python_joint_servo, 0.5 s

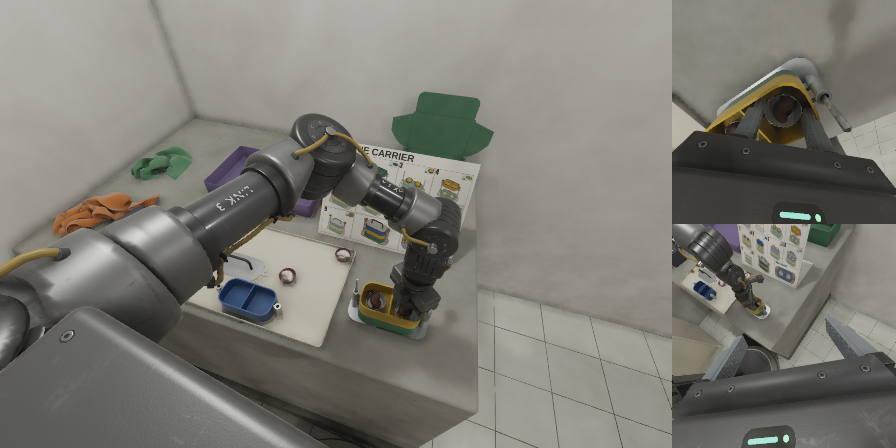R joints 110 81 -79 136 -62 16 -73, 433 -314 426, 45 55 -71, 77 -63 0, 110. L joints 86 -2 -118 83 -62 0 -43, 492 21 68, 0 0 -100, -62 -79 0, 51. Torso joints 835. Base. Camera 122 34 711, 62 29 -73, 43 -90 0
right.servo_j([1.918, 1.414, -1.385, 2.368, -1.091, 0.285, -1.272])
right.gripper.move(0.110)
left.servo_j([1.509, -0.027, -2.056, 1.448, -1.087, -0.001, -0.747])
left.gripper.move(0.051)
torso.move(0.835)
base.move(0.000, 0.000, 0.000)

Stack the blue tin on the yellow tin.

left.servo_j([1.572, -0.009, -2.013, 1.512, -1.133, 0.029, -0.710])
